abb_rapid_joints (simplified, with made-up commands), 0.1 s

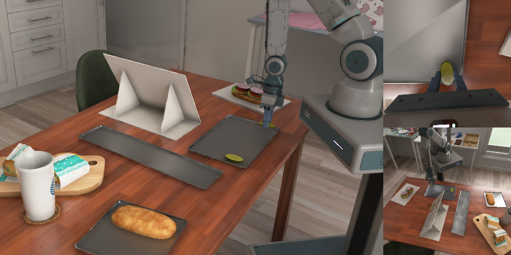R joints 56 44 -4 140 -29 -5 6, 215 -261 41, 0 0 -100, -58 -81 0, 31. Torso joints 559. Base. Camera 800 1058 717, -20 -87 -45, -98 20 5
MoveAbsJ [55.8,44.0,-3.6,140.3,-29.3,-5.3,6.4], v10, fine, tool0;
g_MoveTo 30.9;
Set_torso [558.7];
Set_base [0.0,0.0,0.0];

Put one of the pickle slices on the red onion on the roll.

MoveAbsJ [57.2,43.1,-2.8,140.1,-29.9,-4.0,6.2], v60, fine, tool0;
g_MoveTo 29.7;
